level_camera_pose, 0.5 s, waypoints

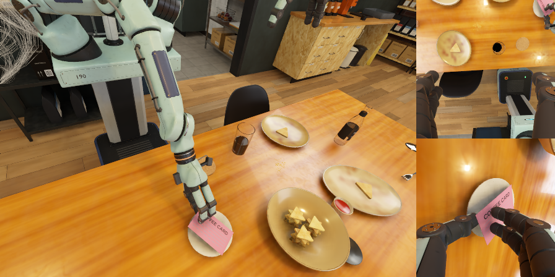R 55 581 269, 34 81 -48, 47 -59 -66, 17, tips 0 -21 176, 15 18 178, -15 19 178. L 274 115 656, 0 100 0, -85 0 -53, 152, tips 0 92 177, 15 -91 178, -15 -91 178. Camera 1383, 9 69 71, 99 -13 0
R514645317534581452547441434017t500500500i500500500m500500500 L568529414500600500415500447152t500500500i500500500m500500500

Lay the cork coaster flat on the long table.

R510642323519595474555467423039t500488500i500512500m500512500
